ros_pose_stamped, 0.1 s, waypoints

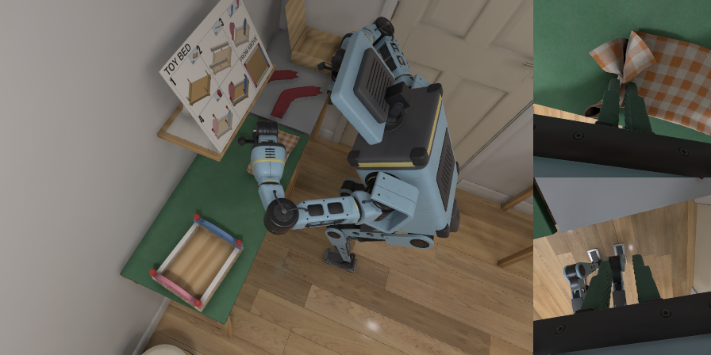R 378 -204 910, 0 0 -100, 1 -100 0, 26. L 523 208 847, 0 11 -99, 2 -99 -11, 8. Base. Camera 287 863 1965, 15 -48 -86, -91 -40 6
right_pose: {position: {x: 0.3783, y: -0.2042, z: 0.9101}, orientation: {x: 1.000, y: 0.005, z: -0.001, w: 0.002}}
right_gripper: {position: 0.0262}
left_pose: {position: {x: 0.5227, y: 0.2080, z: 0.8468}, orientation: {x: -0.999, y: -0.009, z: 0.001, w: 0.053}}
left_gripper: {position: 0.0081}
base: {forward: 0.0000, left: 0.0000, turn_left: 0.000}

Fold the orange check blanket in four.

right_pose: {position: {x: 0.3790, y: -0.2040, z: 0.9100}, orientation: {x: 1.000, y: 0.009, z: -0.002, w: 0.001}}
left_pose: {position: {x: 0.5284, y: 0.1589, z: 0.8677}, orientation: {x: -0.999, y: -0.007, z: 0.001, w: 0.048}}
left_gripper: {position: 0.0052}
base: {forward: 0.0001, left: -0.0003, turn_left: 0.000}
